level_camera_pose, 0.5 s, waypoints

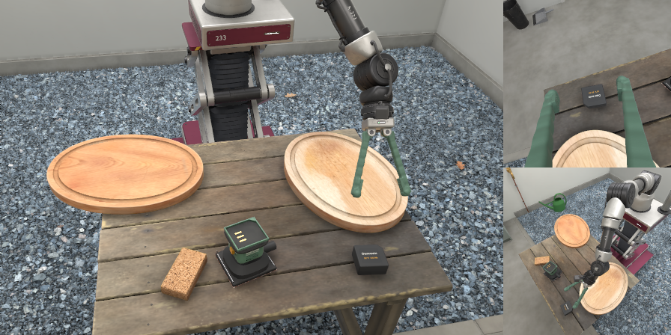R 294 663 710, 5 72 -69, -100 0 -6, 92. Camera 856, 1 65 76, 100 -2 0
R573666428505572431400500494092

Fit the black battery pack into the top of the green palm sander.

R573688428
